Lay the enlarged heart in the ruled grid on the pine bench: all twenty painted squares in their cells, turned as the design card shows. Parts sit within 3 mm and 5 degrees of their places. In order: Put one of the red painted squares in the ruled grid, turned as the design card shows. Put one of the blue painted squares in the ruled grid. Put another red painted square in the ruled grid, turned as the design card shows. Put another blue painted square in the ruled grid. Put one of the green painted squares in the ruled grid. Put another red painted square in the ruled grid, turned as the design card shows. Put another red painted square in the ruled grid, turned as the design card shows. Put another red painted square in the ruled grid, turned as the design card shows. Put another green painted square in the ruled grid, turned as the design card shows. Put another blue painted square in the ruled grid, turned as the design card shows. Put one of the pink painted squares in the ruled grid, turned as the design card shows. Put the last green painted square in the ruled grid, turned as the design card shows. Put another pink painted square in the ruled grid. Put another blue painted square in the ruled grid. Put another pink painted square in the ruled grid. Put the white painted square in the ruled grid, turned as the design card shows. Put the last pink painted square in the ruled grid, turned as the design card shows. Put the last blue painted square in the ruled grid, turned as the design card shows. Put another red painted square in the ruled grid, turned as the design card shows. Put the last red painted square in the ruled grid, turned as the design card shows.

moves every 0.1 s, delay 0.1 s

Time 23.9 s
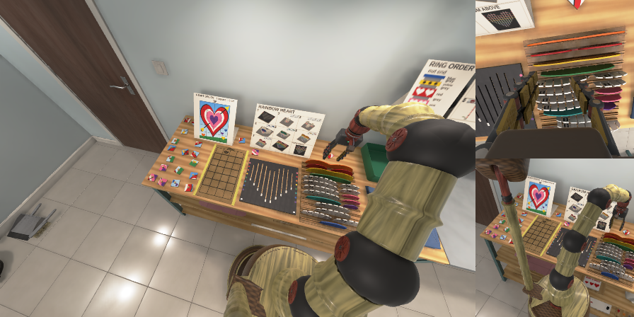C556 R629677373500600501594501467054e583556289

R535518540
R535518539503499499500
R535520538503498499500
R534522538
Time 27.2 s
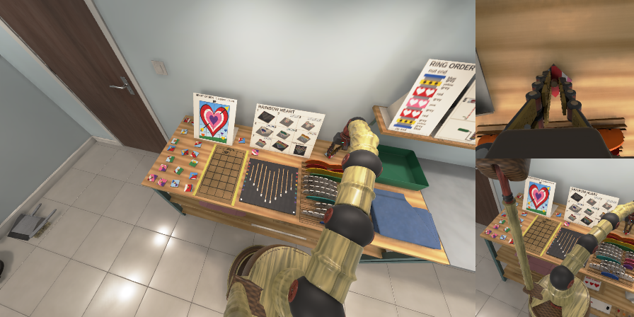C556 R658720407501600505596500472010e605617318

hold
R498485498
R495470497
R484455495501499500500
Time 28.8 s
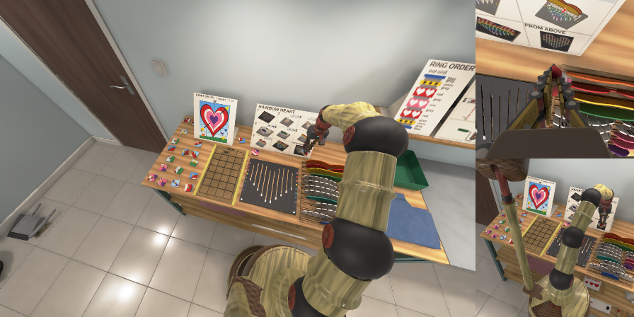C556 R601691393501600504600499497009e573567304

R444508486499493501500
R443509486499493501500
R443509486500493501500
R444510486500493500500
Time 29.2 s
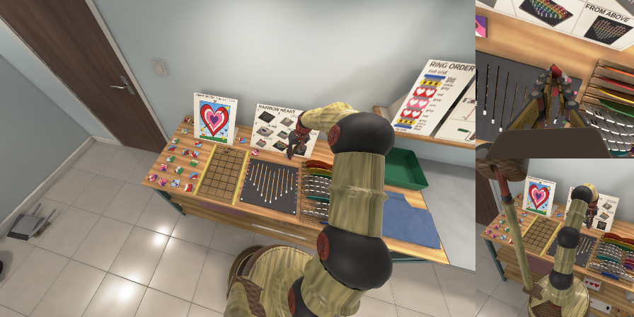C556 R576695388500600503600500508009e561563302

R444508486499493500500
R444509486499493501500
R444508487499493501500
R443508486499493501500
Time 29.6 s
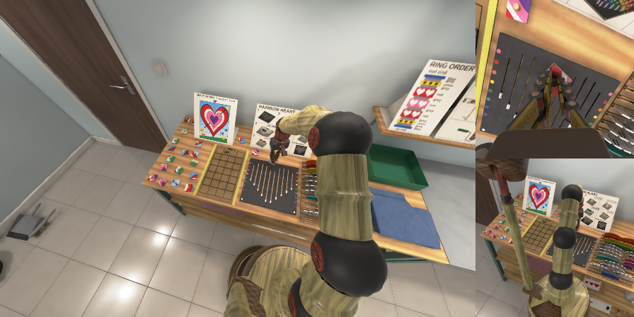C556 R551700383501600503598499519009e550562300

R443507486500493501500
R443507486500493501500
R443506487500493501500
R443505487499493501500
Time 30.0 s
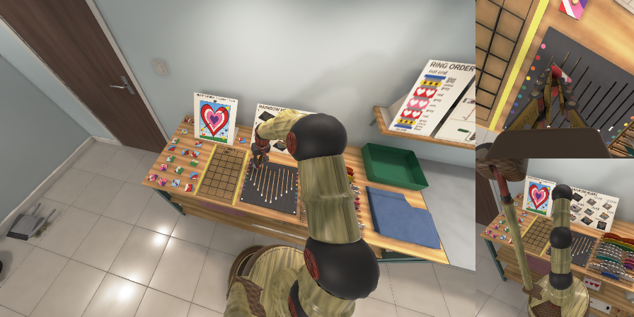C556 R527704377500600502596499529009e538562299

R443504487499493501500
R443503487499493501500
R443502487500493501500
R443501488500493501500
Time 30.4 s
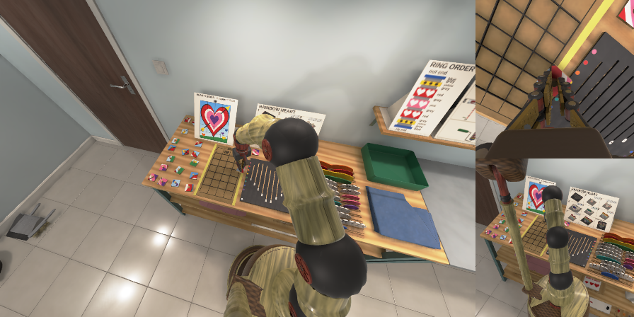C556 R502707372500600500592499539009e525564299

R443502487500493501500
R446503488500494501500
R453505489500495500500
R468509493
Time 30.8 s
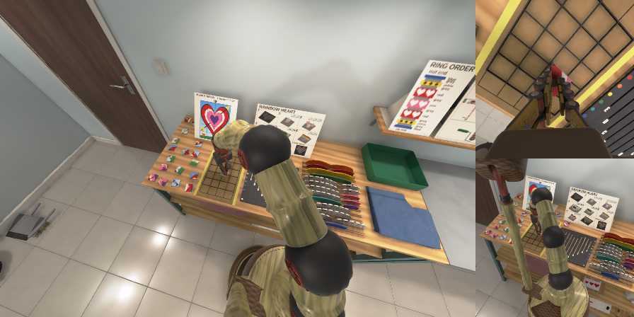C556 R477708367501600500588499548009e513568297

R483512496
R495508498
R500501498500500501500
hold
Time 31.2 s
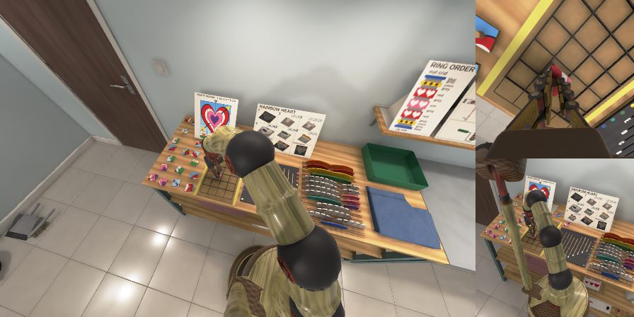C556 R468713365501600500587499550008e507572298

hold
hold
R500499499
R501499499
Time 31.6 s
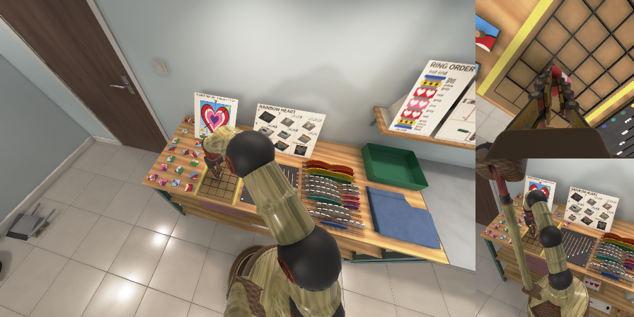C556 R468713365500600500587500550008e507572298

hold
R502498499
R501498499
hold
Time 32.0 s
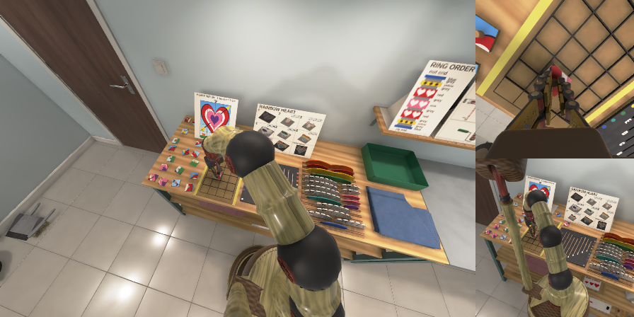C556 R468713365500600500587500550008e507572298

hold
R500500501500498500500
R500502503500497500500
R500505502
R500505501
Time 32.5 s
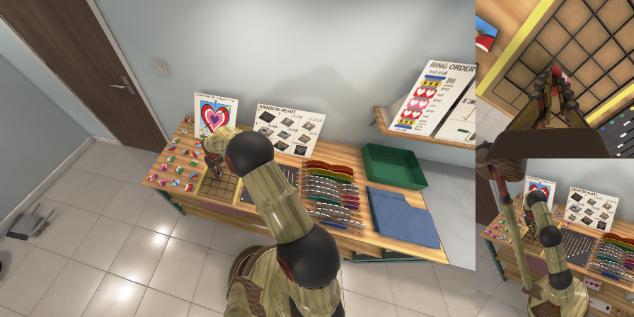C556 R468714366501600500585500552008e507573299

R500506499
R501506498
R501505498
R501502499500500501518
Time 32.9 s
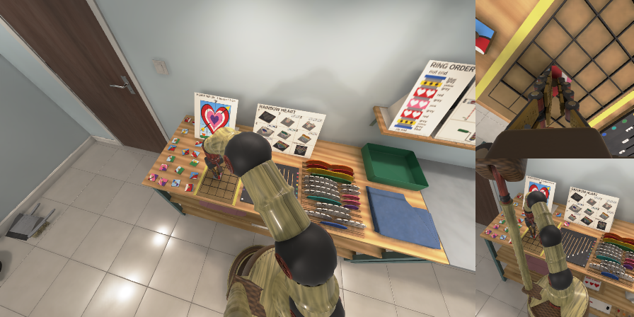C556 R468717366500600500585500552008e506575300

hold
hold
hold
R500498499
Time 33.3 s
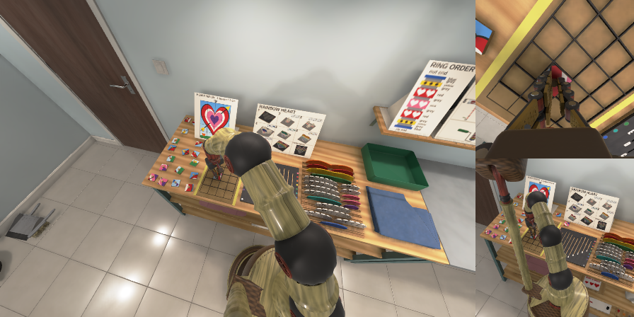C556 R468718366500600500585500552010e506576300

hold
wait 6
R501498498
hold
hold
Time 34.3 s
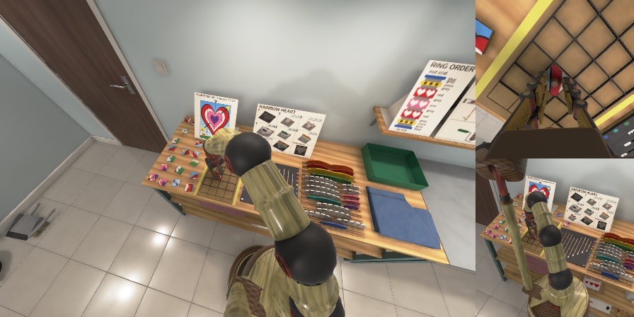C556 R468718366500600500585500552027e506576300

hold
R501488499
R501479499
R500472499
R501472498
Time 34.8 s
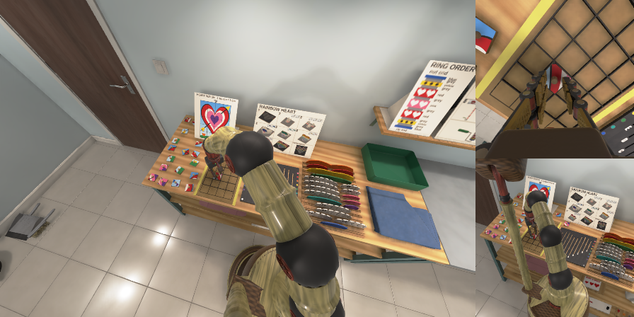C556 R468714366500600500585500552027e507573299

R500474499
R501481499
R500489499
hold
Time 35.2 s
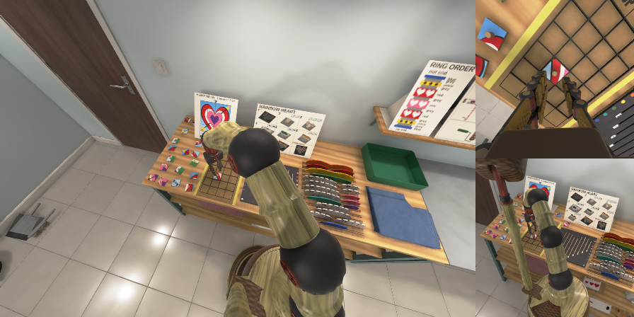C556 R468705367499600500585500552027e509568296

hold
R501498499
hold
B500502500
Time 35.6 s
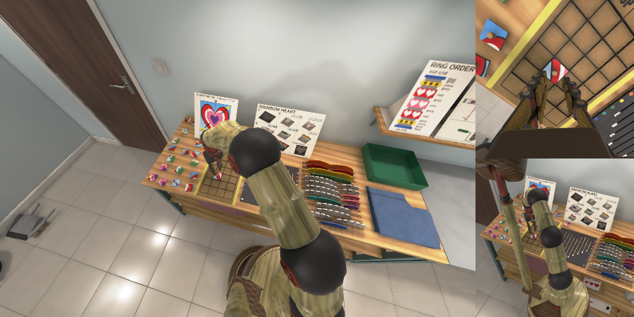C556 R468704367500600500585500552027e509568295

B500505500
B499509500
B499513500
B499516500
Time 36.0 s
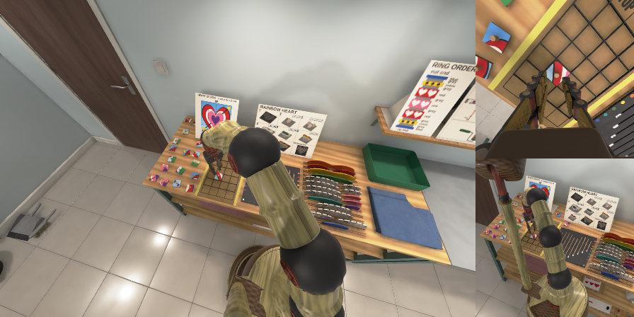C556 R467704367500600500585501552027e509568295

B499520500
B498524499
B498527499
B498530500
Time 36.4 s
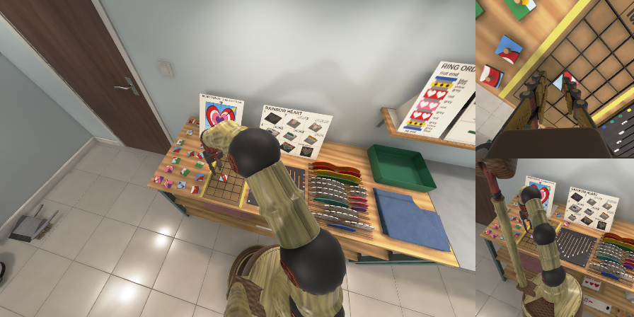C556 R468704367500600500585500552027e510568295

B498533500
B498536500
B498539500
B497542499
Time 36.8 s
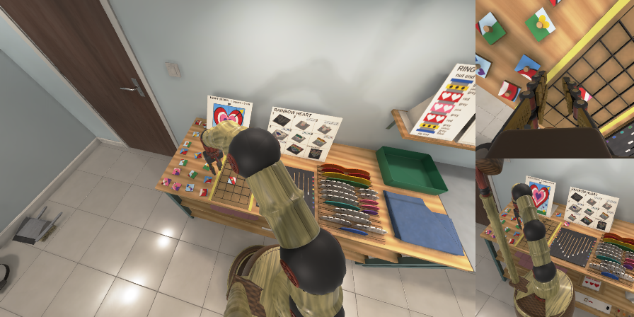C556 R468704367500600500585500552027e511568295

B497544499
B497546500
B497548500
B497550499
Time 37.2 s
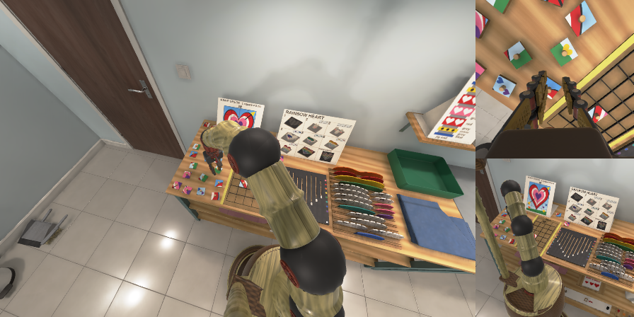C556 R468704367500600500585500552027e511568295

B497552499
B496553500
B496554500
B497555499
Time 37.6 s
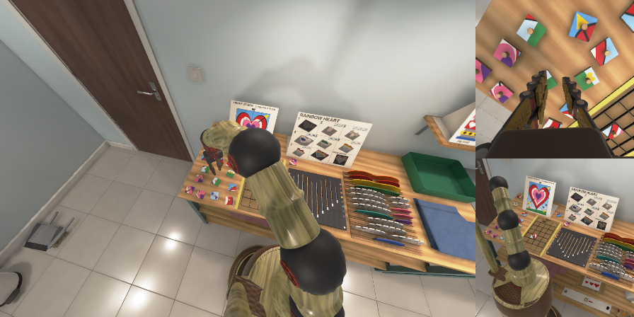C556 R468704367500600500585500552027e512568295

B497555499
B496555499
R501498498 B496556499
B496556500
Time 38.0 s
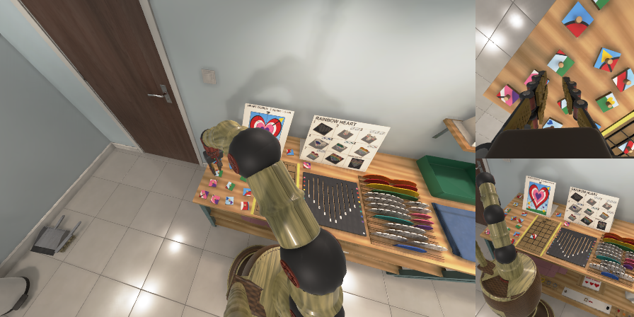C556 R468704367500600500585500552027e512568294

B497555500
B497554499
B497553499
B496552500
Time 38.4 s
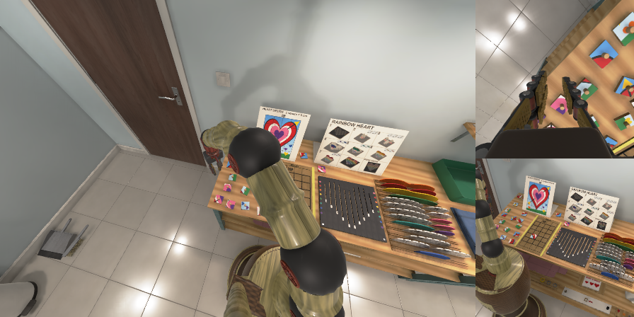C556 R468704366500600500585500552027e512568294

B496550500
B497548499
B497547499
B497545499
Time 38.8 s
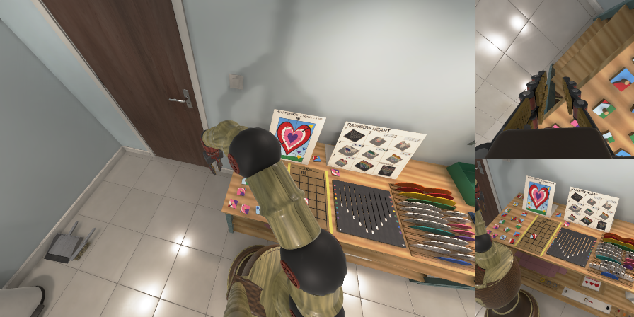C556 R468704366500600500585500552027e512567295

B498542500
B498540500
B497537500
B498534499
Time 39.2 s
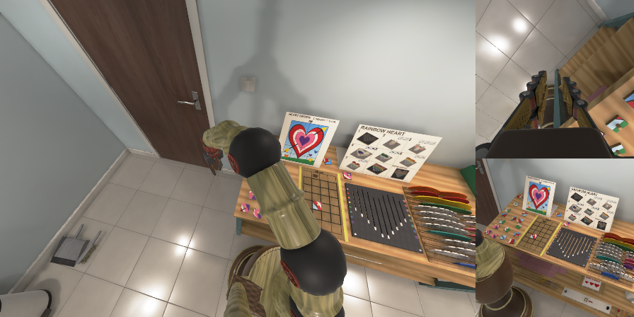C556 R468704366500600500585500552027e511567295

B498531499
B498527500
B498524500
B499521500
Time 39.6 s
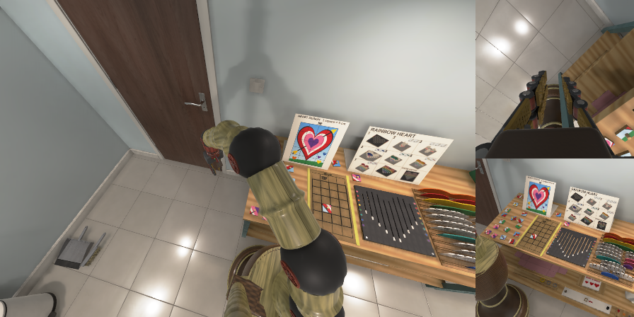C556 R469704366500600500585500552027e511567295

B499517500
B499514500
B499510500
B500506500
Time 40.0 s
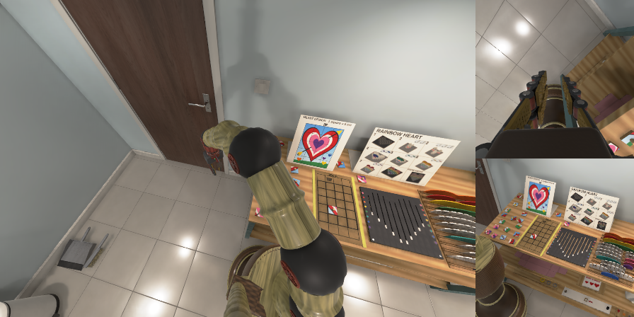C556 R468704366500600500585500552027e510567295

hold
hold
hold
hold
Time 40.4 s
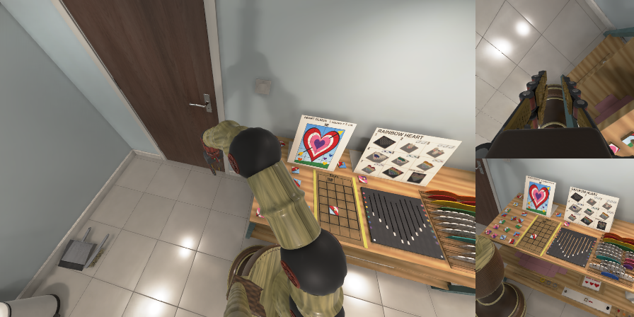C556 R468704366500600500585500552027e509567295

hold
R514500499
R529501500
R542501500500503500500
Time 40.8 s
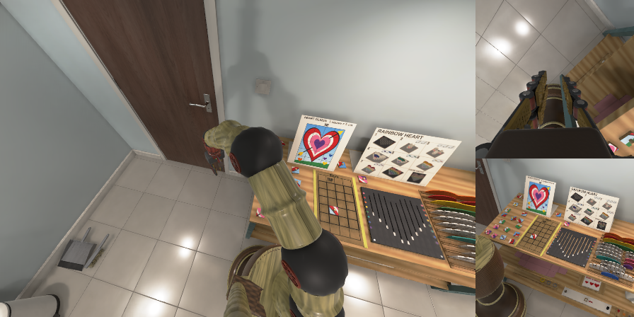C556 R472704366500600500585500552027e511567296

R549501501501506500500
R553503500500508500500
R553503500500510499500
R553503501500512499500
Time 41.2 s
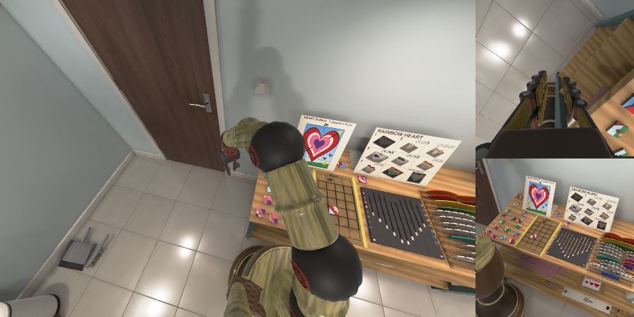C556 R493706367499600500590501544027e520564296

R553503501500512499500
R554503500500512499500
R553502501501511499500
R553503500500511499500
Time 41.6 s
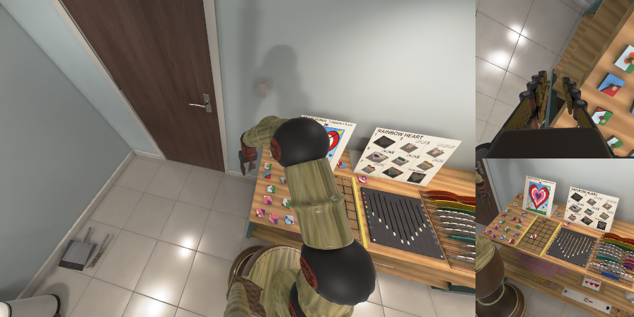C556 R516708368500600500596500527027e531562297

R553504500500512499500
R550505501500512500500
R545506500500511500500
R534508500500509499500
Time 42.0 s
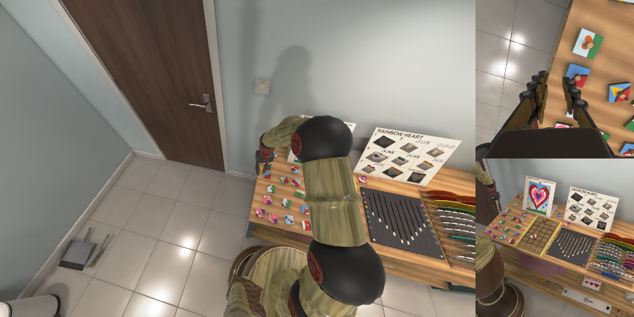C556 R537711369499600500599501510027e542563299

R523509499500507499500
R511506499
R503501499501501499500
hold
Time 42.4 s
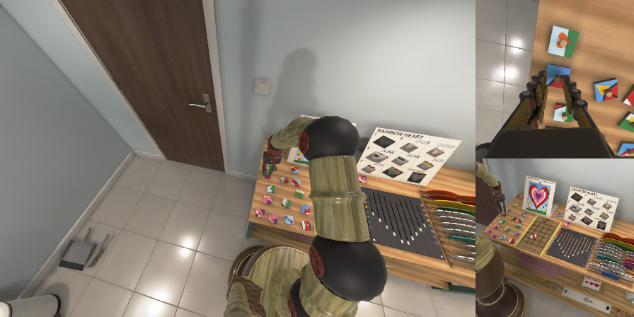C556 R545715369499600499600501502027e547565301

hold
R503501498
R505504498
R504507498
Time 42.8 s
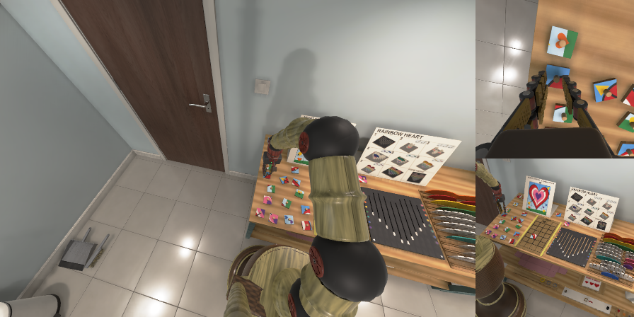C556 R546715369500600500600500502027e547565301

R502508499500500500473
R501507499
R500505499
hold
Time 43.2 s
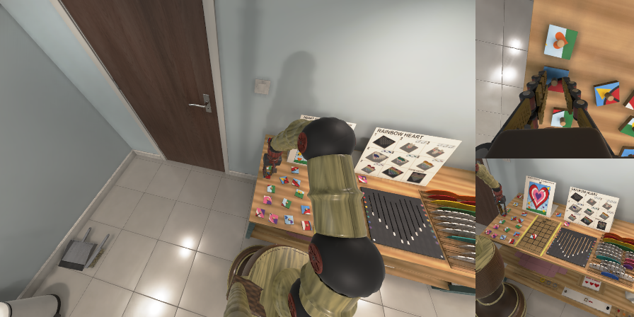C556 R547719369500600500600500502025e548567303

hold
R501498499
hold
hold
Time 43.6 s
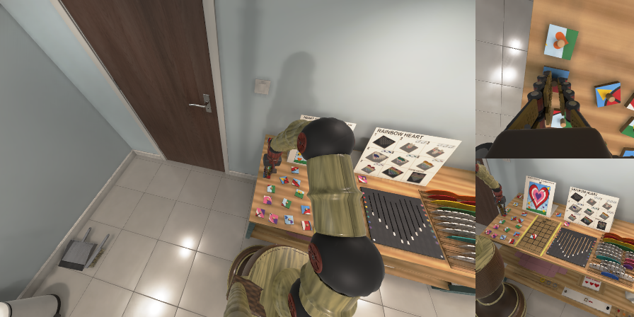C556 R547720369500600500600500502009e548568303

hold
R503485498
R508473497
R524471494
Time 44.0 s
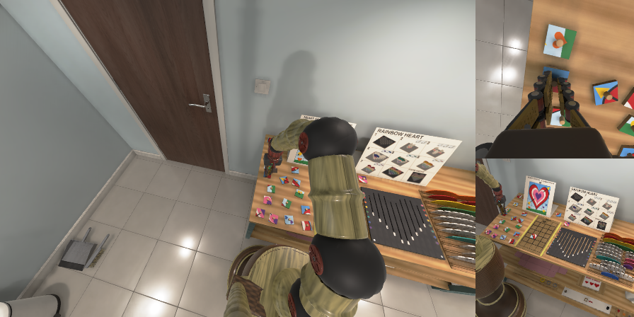C556 R548716368500600500600500502009e548567302

R541478490
R552486489
R555493489
R555497488500501499500
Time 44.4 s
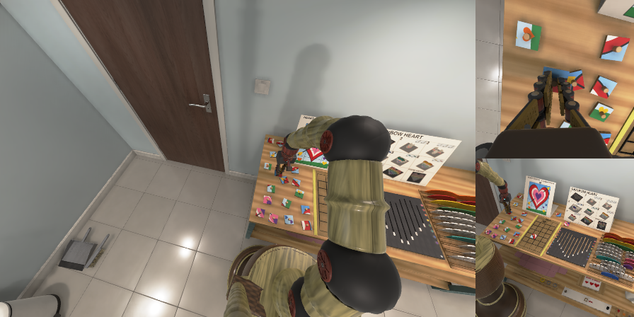C556 R565708365499600500600501502009e556560296

R555498488
R555498487
R556499487
R556499488
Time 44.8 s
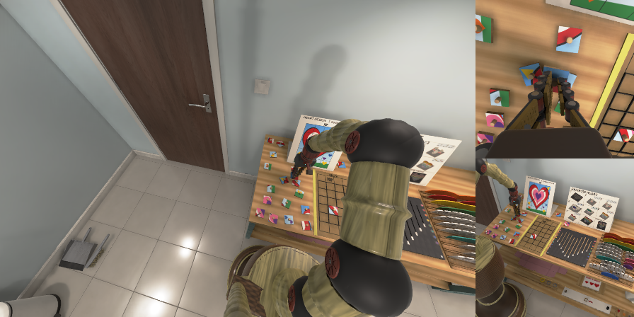C556 R589708360499600500600501501009e567560293

R556499488
R556499488
R555500488500501499500
R552503489
